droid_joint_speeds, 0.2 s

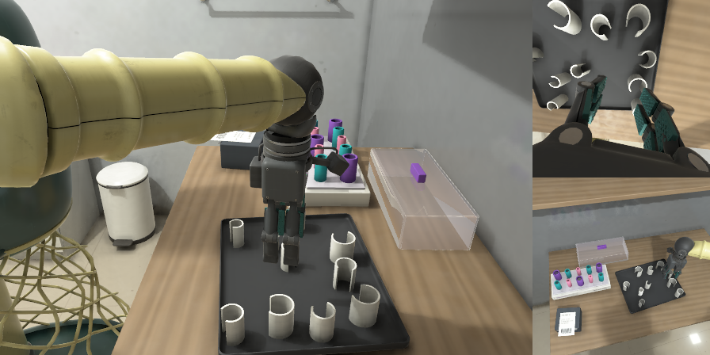R joints 140 67 40 120 104 79 -116, 604 -389 147, 0 1 -100, -35 -94 -1, 58. Torso joints 554. Base. Camera 488 -894 526, 15 87 -47, 99 -17 0

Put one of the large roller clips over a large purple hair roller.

[-0.01, 0.30, -0.17, 0.04, -0.26, 0.00, -0.20, 0.49, 0.001, 0.000, 0.000, 0.00]
